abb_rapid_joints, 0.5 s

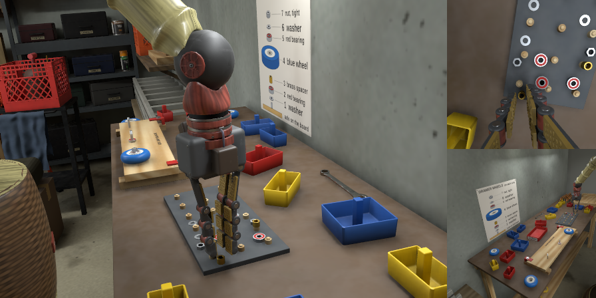R joints 44 21 30 84 0 44 37, 464 -419 49, -1 0 -100, 99 16 -1, 16. Torso joints 210. Base. Camera 274 -959 387, 35 88 -31, 92 -39 -7
MoveAbsJ [44.0,21.5,30.1,84.1,-0.1,44.5,37.0], vmax, fine, tool0;
g_MoveTo 16.2;
Set_torso [210.1];
Set_base [0.0,0.0,0.0];

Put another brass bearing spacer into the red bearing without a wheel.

MoveAbsJ [44.0,22.6,30.8,83.9,-0.1,43.0,36.9], vmax, fine, tool0;
